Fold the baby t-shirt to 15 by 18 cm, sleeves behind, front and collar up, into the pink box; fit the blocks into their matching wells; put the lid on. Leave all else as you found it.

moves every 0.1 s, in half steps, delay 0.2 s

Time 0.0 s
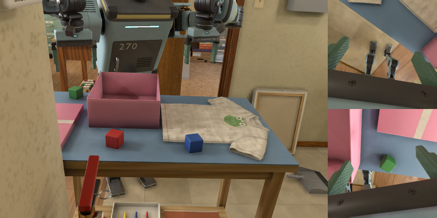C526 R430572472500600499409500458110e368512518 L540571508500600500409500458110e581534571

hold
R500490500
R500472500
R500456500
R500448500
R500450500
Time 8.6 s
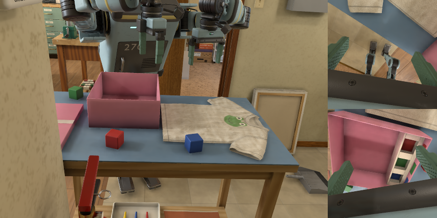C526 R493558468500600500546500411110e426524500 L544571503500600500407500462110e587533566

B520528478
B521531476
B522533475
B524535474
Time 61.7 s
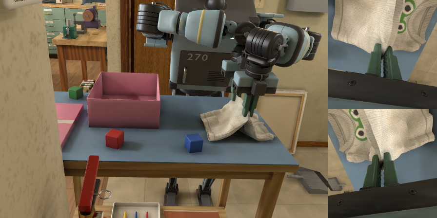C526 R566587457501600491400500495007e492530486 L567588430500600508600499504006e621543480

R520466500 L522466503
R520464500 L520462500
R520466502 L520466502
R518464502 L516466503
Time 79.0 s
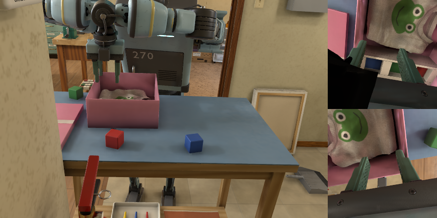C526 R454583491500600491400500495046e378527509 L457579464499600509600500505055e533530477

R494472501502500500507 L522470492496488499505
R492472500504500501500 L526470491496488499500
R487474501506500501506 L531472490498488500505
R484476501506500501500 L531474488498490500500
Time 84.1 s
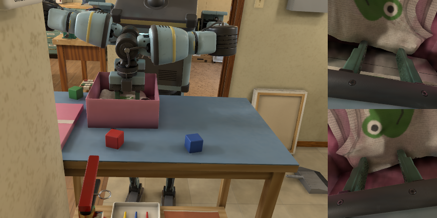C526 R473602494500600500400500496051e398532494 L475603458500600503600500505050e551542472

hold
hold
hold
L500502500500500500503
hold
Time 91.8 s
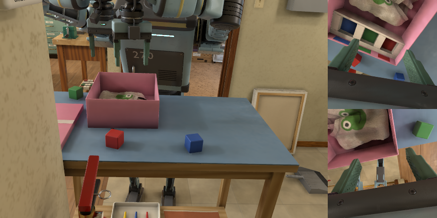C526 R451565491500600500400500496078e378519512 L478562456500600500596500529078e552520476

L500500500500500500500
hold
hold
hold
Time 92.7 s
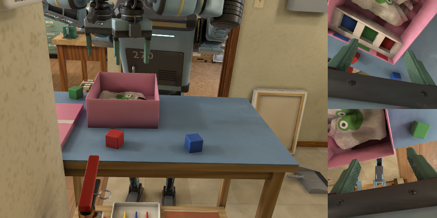C526 R449564491500600501400500496081e377520513 L479561457500600500594500534081e552519477

L495508513500474500496
L497510516500474500500e502492502
L497512514500472500497
L497514516500468500500
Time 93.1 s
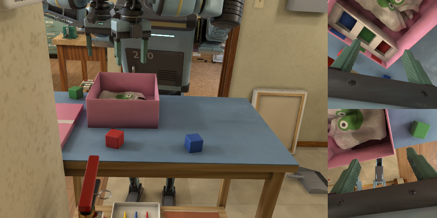C526 R449564491500600501400500496081e377520513 L478562459500600500586500552073e552519477

L497518516500466500497
L497520516500466500500
L497524516500466500500
L496526518500466500500e500500500
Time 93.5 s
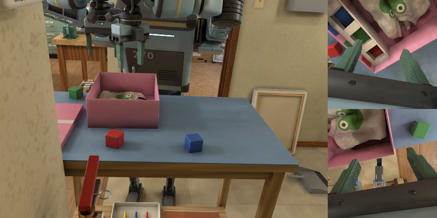C526 R449564491500600501400500496081e377520513 L477565463500600500571500570067e553518477

L496526518500466500495e500496502
L497526516500466500500
L497526516500466500497
L497528516500466502500
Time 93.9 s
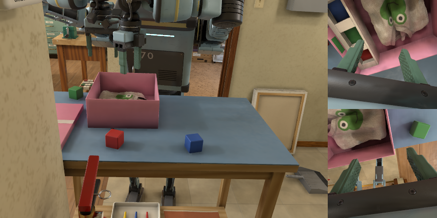C526 R449564491500600501400500496081e377520513 L476571467500600500550500586062e553519477

L497530516500466500497
L497532514500468500500
L497534516500470500500e498502500
L497536514500472500500e498502500
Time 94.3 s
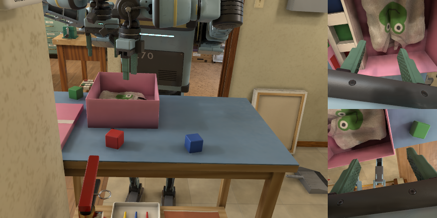C526 R449564491500600501400500496081e377520513 L476577470500600500526500597056e553520477

L498538512500474500496
L498540508500476500500
L499540504500480500500
L500540502
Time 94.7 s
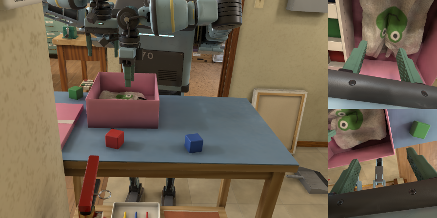C526 R449564491500600501400500496081e377520513 L475584473500600499507500600052e552521476

L500538502
L500524500500500500500
L500508500
hold
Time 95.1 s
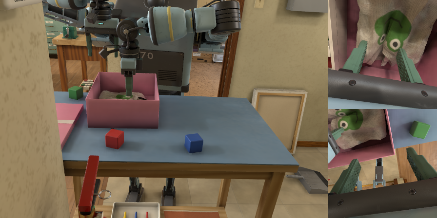C526 R449564491500600501400500496081e377520513 L475593474501600500496500600052e551525475

hold
L500508500
L500518500e500500500
L500524500e498508498
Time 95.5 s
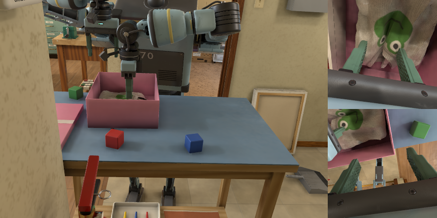C526 R449564491500600501400500496081e377520513 L475594474501600500496500600052e551526475

L500524500e498510498
L500526500
L500520500500500500505
L500510500
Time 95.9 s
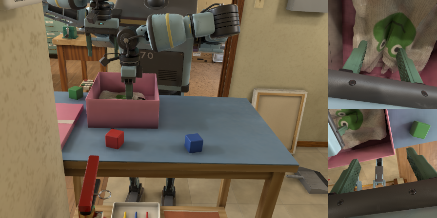C526 R449565491500600501400500496081e377520513 L475600474500600500496500600052e550527474

hold
hold
L500500500500500500505
hold
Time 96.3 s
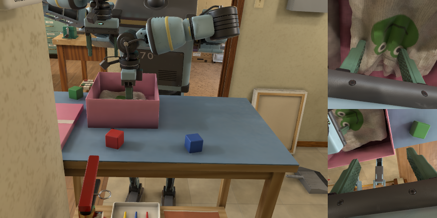C526 R449564491500600501400500496081e377520513 L475602474500600500496500600057e550529474

L500500500500500500506
hold
hold
hold
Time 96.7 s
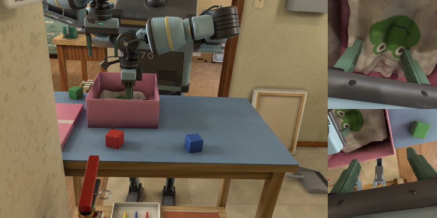C526 R449564491500600501400500496081e377520513 L475602474500600500496500600068e550529474

hold
L500488500
L500474500
L500464500
L500458500500500500506
L500452500
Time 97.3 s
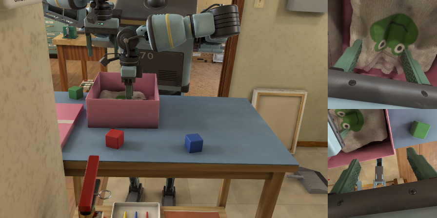C526 R449564491500600501400500496081e377520513 L475598474500600500496500600068e550528474

L498448500500500500511e504470509
L496448497
L495448497500500500505
L495452495
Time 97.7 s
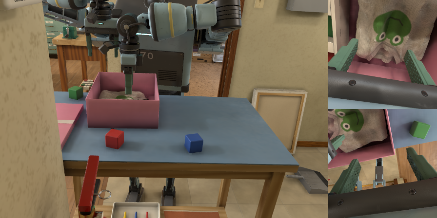C526 R449564491500600501400500496081e377520513 L475587474500600500496500600081e551523476

L495458495500500500504
L495464495
L495470495
L497482495
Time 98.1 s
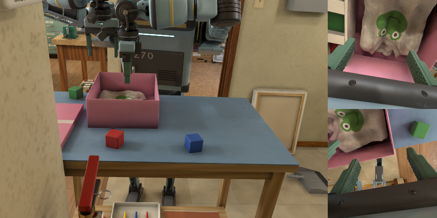C526 R449564491500600501400500496081e377520513 L474578473500600500496500600090e551518477

hold
hold
L500502500
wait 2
R510502500500500500496 L508496489500498500500e508494502
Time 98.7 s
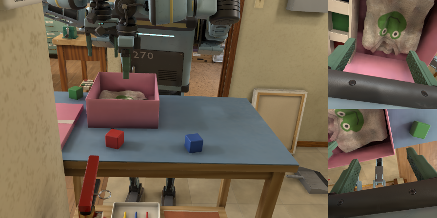C526 R449564491500600501400500496081e377520513 L473574472500600500496500600090e550517478

R520504502500500500493 L517492477500498500497e516494501
R526504503 L525490468500498500500e521500498
R528506504498500500495 L527492467500498500500e523504497
R530508504498500500500 L530492463500496500500e527498499
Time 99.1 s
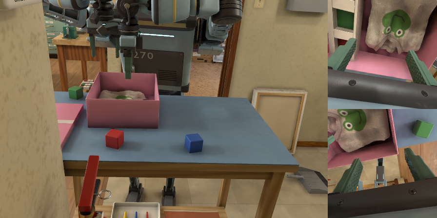C526 R451565491500600501400500496074e378519512 L475574469500600500495500600087e552516478

R532510505500500500495 L533494460500496500500
R532512503 L536492456500496500500
R532514503500500500495 L538496455500496500496
R534516503 L538496453500496500500
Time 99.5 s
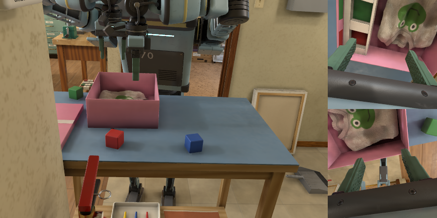C526 R459567492500600500400500496064e383518508 L482572460500600500492500600087e557517478

R534520505500498500494 L540498453502496500500
R534522505 L543498450500494500500
R532522503498500500495 L546500448500494500495
R534526503e530498482 L547500449500494500500e522504501
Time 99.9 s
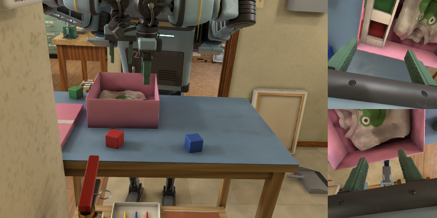C526 R466571493500600500400500495053e390518504 L491571450500600501489499599083e563519477

R534532505500500500495e532502482 L550504447500494500496e522502501
R528536504 L552506446500492500500
R522538503 L555510444500492500497
R514538501 L554514446498492500500
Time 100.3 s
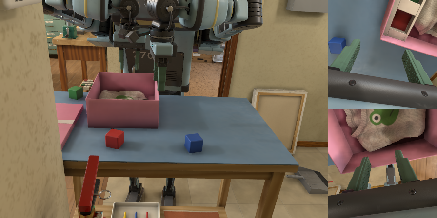C526 R474577493499600499400499495043e397518499 L502572438500600501484499599074e568520477

R506538501 L554520448498492500500
R500538500 L551522451500492500500
R500538500 L546524456500492500495
R500538500 L539524459500492500500e505514497
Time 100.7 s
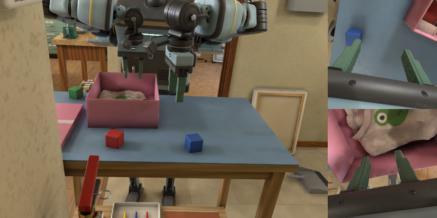C526 R476586494499600500400499495043e400522496 L514575426500600500478500597071e573524476

R500536500 L534524464500494500500e499510496
R500534500 L527526469498494500500
R498534500 L522526474498494498497
R500530500 L517530479
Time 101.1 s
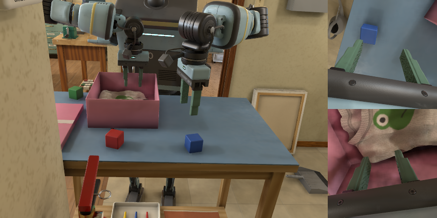C526 R476593493499600499400499495043e401527494 L521580419499600501473499596066e574528475

R500528500500500498500 L512536484500498500500
R500526500e500508498 L509536488
R500522500 L508532489500498500500
R500512502500500500497 L503520495
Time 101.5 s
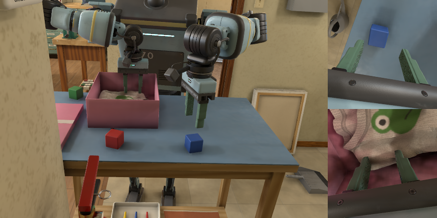C526 R476600493500600500400500495043e401531493 L525587414500600500470500595063e573532474

hold
R500500500
hold
hold
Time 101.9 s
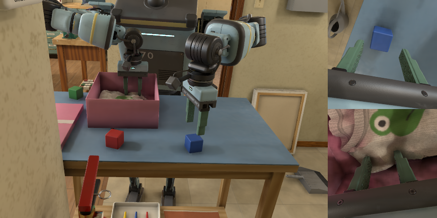C526 R476603494500600500400500495040e401532493 L526591412500600500469500595063e573534474

hold
R500500500500500500503
R500504500
R500508500
R500506498500500500497
R501504496
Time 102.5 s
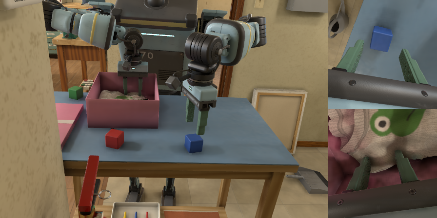C526 R476603493500600500400500495043e401532493 L526591412500600500469500595063e573534474

R499502494
R499502494
R499500494
R502500492
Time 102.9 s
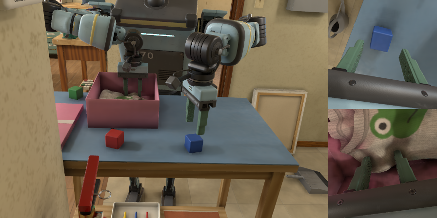C526 R476604493500600500400500495040e401533492 L526591412500600500469500595063e573534474

R502502492500500500503
R501502494
R499502494
R499500494500500500497
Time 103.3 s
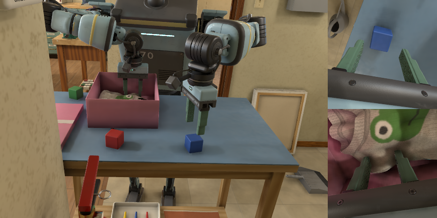C526 R476604491500600500400500495042e401533492 L526591412500600500469500595063e573534474

hold
R500500498
R500490498
R500478500
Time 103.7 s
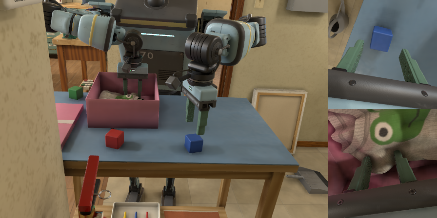C526 R476604490500600500400500495040e401533492 L526591412500600500469500595063e573534474

R500468500
R500464500500500500503
R500460500
R500456500500500500506
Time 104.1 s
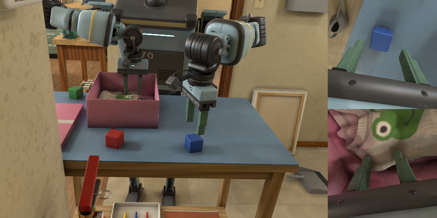C526 R476599490500600500400500495040e401531493 L526591412500600500469500595063e573534474

R498452500
R494448501500500500505e491468514
R490444500
R486442499500500500506
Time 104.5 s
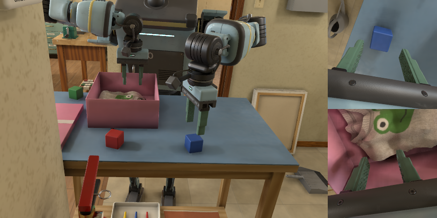C526 R476588490500600500400500495052e400526495 L526591412500600500469500595063e573534474

R484446501
R479452502500500502506
R475460501500502502500
R471470500500504500505
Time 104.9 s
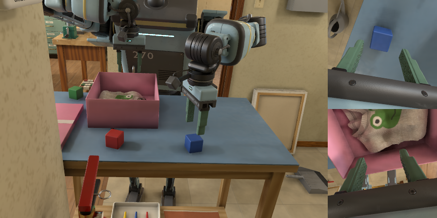C526 R473576491500600500400500495064e397520499 L526591412500600500469500595063e573534474

R465476499500506500500
R459478500500506500504
R455480499500506500500e461494531
R453484498500504500504
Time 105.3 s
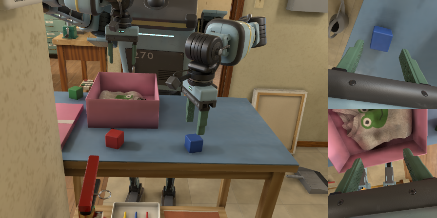C526 R466569491500600499400500499073e391518503 L526591412500600500469500595063e573534474

R455488501500504500500
R457492501500504500500
R459496500500504502500
R465498499
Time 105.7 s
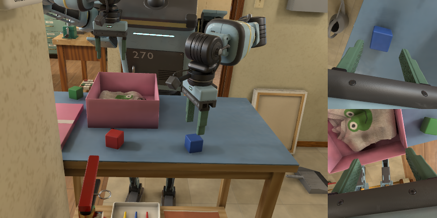C526 R456566491500600499400500502078e382518510 L526591412500600500469500595063e573534474

R480498498500502500500
R494500499500502500503
hold
hold
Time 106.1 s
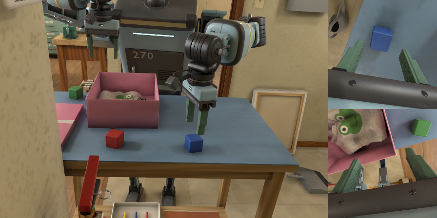C526 R450566491500600499400500504078e377519514 L526591412500600500469500595063e573534474

hold
L500500500
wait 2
R485502501500502500497 L500502500
R471504502500506500496 L500506500
R460508504502510500500 L500508500
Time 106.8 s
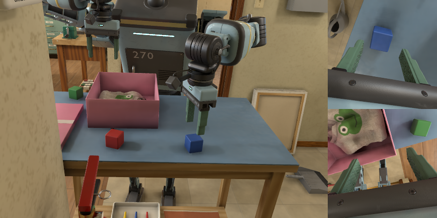C526 R450566491500600499400500504081e377519514 L526591412500600500469500595063e573534474

R456512505502510500497 L500508500
R454516505500512500500e468512536 L502508498
R454518503500514500497 L502510500
R454522503500514500500 L500512500
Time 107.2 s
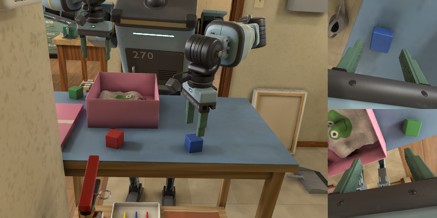C526 R442567491500600500401500510074e371523519 L526593412500600500469500595063e573535474

R454528505500514500496 L500512500500502500500
R458532504502514500500 L500512498
R463534502502516500500 L500512500
R467538501500514500500 L500514500
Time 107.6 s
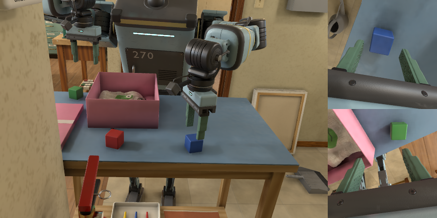C526 R432573492500600500402500521067e364527527 L526595412500600501470500595063e574536473

R471542502500512500496 L500512500
R477548501500510500500 L500512500
R482552500500510500500 L500512500
R488552500500508500500 L500512498
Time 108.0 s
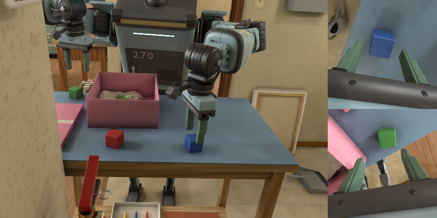C526 R424581493500600501405500531063e359533533 L526598412500600500470500595063e574538473

R496548501 L500510498500502500500e500498502
R500542502e498508502 L500510500
R500538500 L502508500
R500534500 L502508500
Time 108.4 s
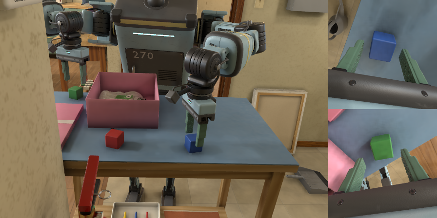C526 R421592493500600501407500536063e357538535 L526600412500600500471500596063e574539473

R500530500500502500500
R500516500 L500504500
hold
hold
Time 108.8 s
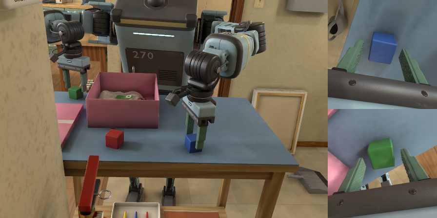C526 R421600493500600501407500537063e357540535 L527602412500600500471500596063e574539473

R500500500500500500485 L500500500500500500485
hold
hold
hold
